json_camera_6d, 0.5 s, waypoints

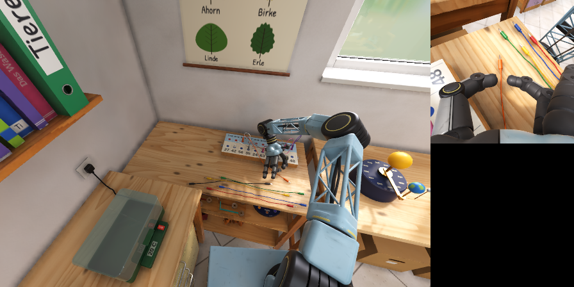R 406 160 1067, 35 93 6, -78 33 -54, 17, tips 0 -21 158, 30 123 158, 0 19 160, -30 125 157. Base. Camera 932, 0 -70 -72
{"arm": {"position": [0.406, 0.160, 1.067], "rotation": [0.523, -0.142, -0.841, -0.777, 0.327, -0.538], "gripper": 0.017, "thumb": [0.000, -0.021, 0.158], "index": [0.030, 0.123, 0.158], "middle": [0.000, 0.019, 0.160], "ring": [-0.030, 0.125, 0.157]}, "base": [0.000, 0.000, 0.000]}

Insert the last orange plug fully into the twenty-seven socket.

{"arm": {"position": [0.433, 0.221, 1.073], "rotation": [0.575, -0.177, -0.798, -0.705, 0.388, -0.594], "gripper": 0.017, "thumb": [0.000, -0.021, 0.158], "index": [0.030, 0.125, 0.157], "middle": [0.000, 0.020, 0.160], "ring": [-0.030, 0.125, 0.157]}, "base": [0.000, 0.000, 0.000]}
